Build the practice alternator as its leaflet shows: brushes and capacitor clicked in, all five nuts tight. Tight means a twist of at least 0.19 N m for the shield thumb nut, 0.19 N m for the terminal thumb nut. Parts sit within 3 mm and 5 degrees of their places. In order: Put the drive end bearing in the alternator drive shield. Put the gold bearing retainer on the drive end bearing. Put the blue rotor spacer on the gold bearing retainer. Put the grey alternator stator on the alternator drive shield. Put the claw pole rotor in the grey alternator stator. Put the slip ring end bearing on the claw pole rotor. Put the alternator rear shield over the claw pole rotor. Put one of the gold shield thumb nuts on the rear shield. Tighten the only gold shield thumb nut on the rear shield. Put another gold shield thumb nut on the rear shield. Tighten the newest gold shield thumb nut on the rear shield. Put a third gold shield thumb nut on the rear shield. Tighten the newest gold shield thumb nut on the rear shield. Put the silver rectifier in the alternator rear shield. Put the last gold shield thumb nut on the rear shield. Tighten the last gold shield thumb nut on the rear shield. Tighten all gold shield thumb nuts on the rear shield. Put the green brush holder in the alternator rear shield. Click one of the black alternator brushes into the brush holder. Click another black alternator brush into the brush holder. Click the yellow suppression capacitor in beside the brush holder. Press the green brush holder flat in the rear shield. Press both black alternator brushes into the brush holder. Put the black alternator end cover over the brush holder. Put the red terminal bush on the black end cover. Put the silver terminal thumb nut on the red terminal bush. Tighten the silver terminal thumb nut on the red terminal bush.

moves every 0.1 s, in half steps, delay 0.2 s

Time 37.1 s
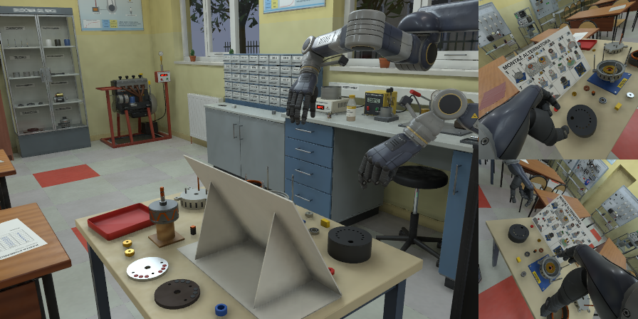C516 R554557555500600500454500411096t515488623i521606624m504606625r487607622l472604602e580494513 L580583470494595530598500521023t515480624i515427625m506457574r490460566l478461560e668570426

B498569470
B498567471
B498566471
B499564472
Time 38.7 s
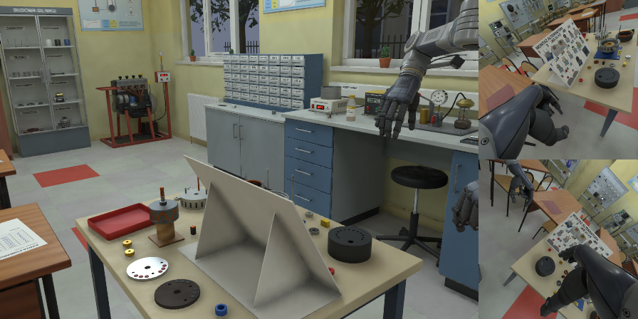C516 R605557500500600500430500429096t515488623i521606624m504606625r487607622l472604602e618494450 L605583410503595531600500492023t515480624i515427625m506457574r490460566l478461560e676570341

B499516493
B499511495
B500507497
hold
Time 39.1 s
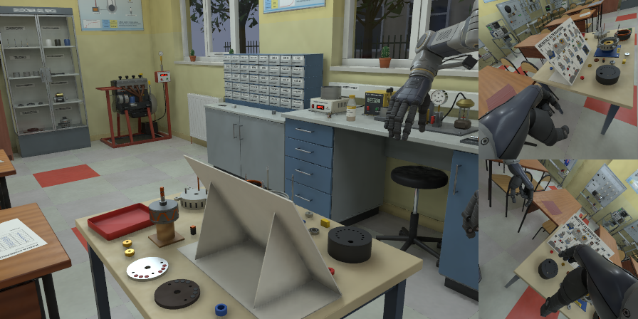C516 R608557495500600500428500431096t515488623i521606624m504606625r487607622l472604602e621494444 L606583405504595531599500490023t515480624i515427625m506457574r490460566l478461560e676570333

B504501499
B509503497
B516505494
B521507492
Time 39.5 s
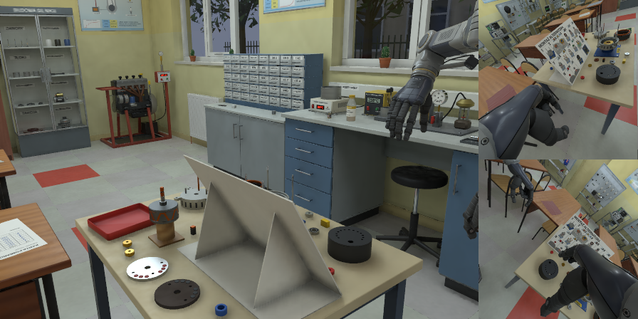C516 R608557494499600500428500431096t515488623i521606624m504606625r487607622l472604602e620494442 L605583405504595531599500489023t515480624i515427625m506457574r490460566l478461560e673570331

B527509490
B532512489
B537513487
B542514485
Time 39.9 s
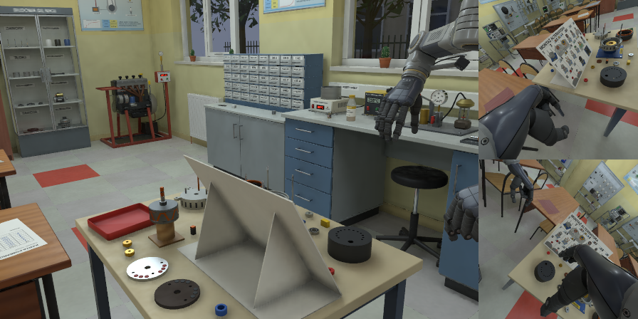C516 R599557492500600500426500433096t515488623i521606624m504606625r487607622l472604602e610494439 L593583402505595531599500486023t515480624i515427625m506457574r490460566l478461560e660570327

B546515483
B549517482
B552518481
B554518480
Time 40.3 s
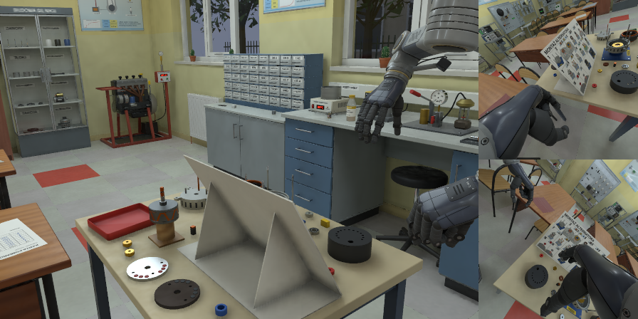C516 R586557488500600500423500436096t515488623i521606624m504606625r487607622l472604602e597494436 L577583399506595530598500482023t515480624i515427625m506457574r490460566l478461560e643570322

B556519480
B558519480
B558519479
B558519479
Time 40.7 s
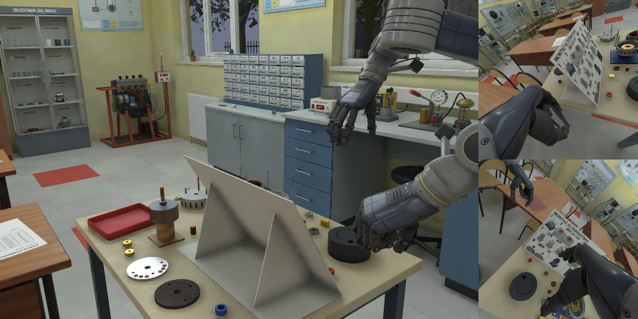C516 R568557485500600500419500441096t515488623i521606624m504606625r487607622l472604602e576494432 L553583396508595530597500476023t515480624i515427625m506457574r490460566l478461560e616570315

B557520479
B556519479
B554518480
B552517482
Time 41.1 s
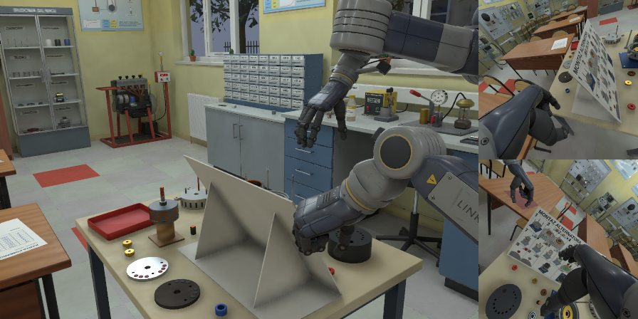C516 R548557482500600500416500447096t515488623i521606624m504606625r487607622l472604602e553494429 L528583395510595529595500470023t515480624i515427625m506457574r490460566l478461560e585570310

B549517483
B545515483
B541514485
B537512487
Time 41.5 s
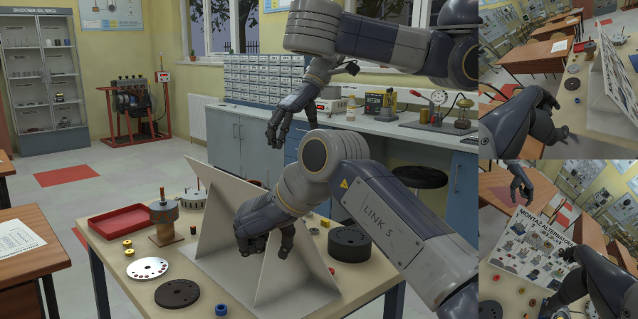C516 R529557481500600500412500452096t515488623i521606624m504606625r487607622l472604602e528494428 L503583395512595529593499464023t515480624i515427625m506457574r490460566l478461560e551570307

B532511489
B526509490
B520507492
B515505495
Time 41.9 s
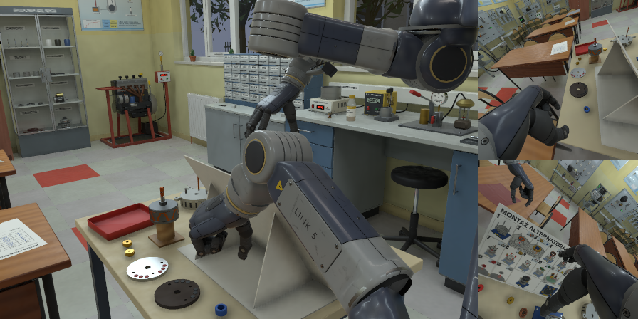C516 R517557481500600500411500455096t515488623i521606624m504606625r487607622l472604602e515494428 L489583396513595528592499461023t515480624i515427625m506457574r490460566l478461560e534570306

B509503497
hold
hold
L506498501500502502500
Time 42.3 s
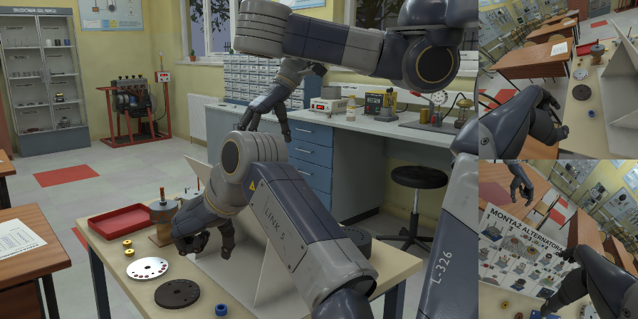C516 R514557481500600500410500456096t515488623i521606624m504606625r487607622l472604602e511494428 L484583396513595528591499460023t515480624i515427625m506457574r490460566l478461560e529570306

L514504495494510505500
L527512490487522511500
L541520486480534518500
L554524485476544520500
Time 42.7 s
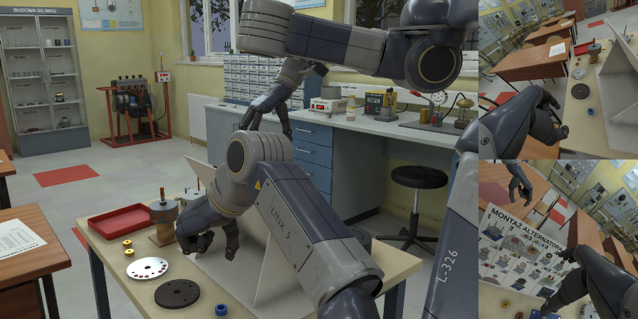C516 R515557481500600500410500456096t515488623i521606624m504606625r487607622l472604602e511494428 L487584396512596524589501455023t515480624i515427625m506457574r490460566l478461560e529570305

L554526485474544518500e498484474
L545526486477536514500e492482477
L529532490485522509500e501492484
L514536497494512503500
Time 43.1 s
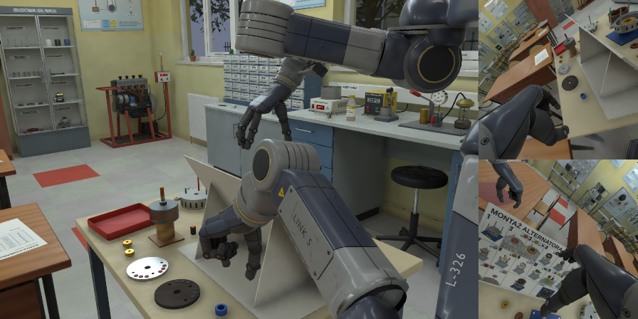C516 R515557481500600500410500456096t515488623i521606624m504606625r487607622l472604602e511494428 L497589392502600505571502430023t515480624i515427625m506457574r490460566l478461560e531569300

L506524499
hold
hold
hold
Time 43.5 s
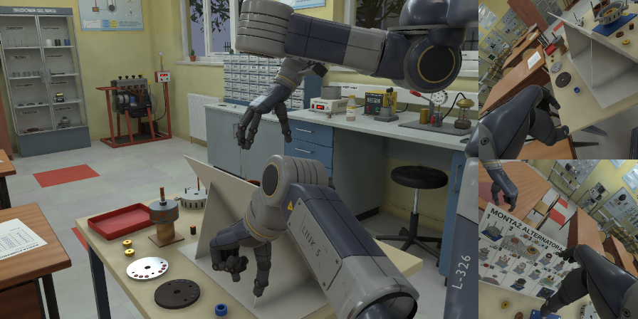C516 R515557481500600500410500456096t515488623i521606624m504606625r487607622l472604602e511494428 L499595391500600500565500424023t515480624i515427625m506457574r490460566l478461560e532569297

L497508516500508500500
L489518533498518500500
L480528550498530500500
L474536566500538500500
L471542578502542500500
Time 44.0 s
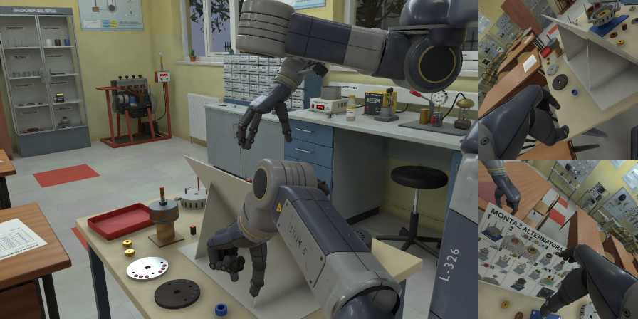C516 R515557481500600500410500456096t515488623i521606624m504606625r487607622l472604602e511494428 L497599397500600499555499416023t515480624i515427625m506457574r490460566l478461560e527567301

L469544582502546500500
L469544582502546500500
L469544578502544500500
L477552560502534500500
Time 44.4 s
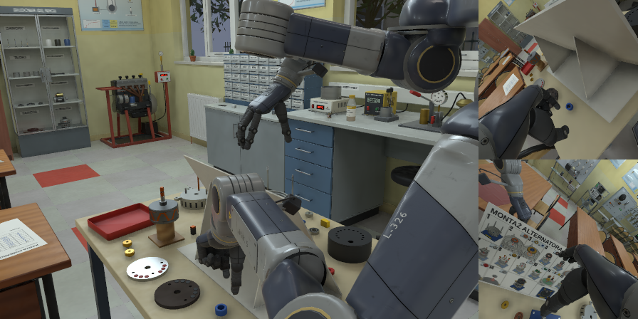C516 R515557481500600500410500456096t515488623i521606624m504606625r487607622l472604602e511494428 L490609414501600499524499403023t515480624i515427625m506457574r490460566l478461560e513560314

L484558541502524500500
L494556520
L499544506502504502500e505508514
L502524498
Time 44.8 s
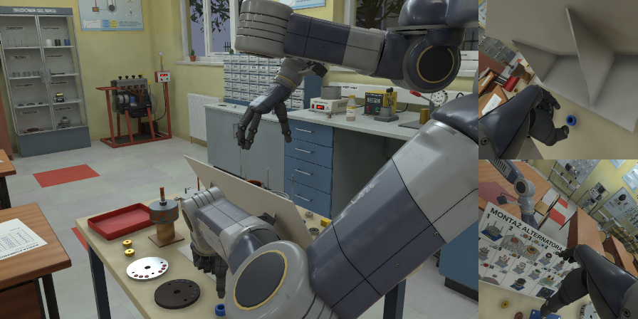C516 R515557481500600500410500456096t515488623i521606624m504606625r487607622l472604602e511494428 L486621424501600499505499400023t515480624i515427625m506457574r490460566l478461560e510559326

hold
L502500498
hold
L502502498
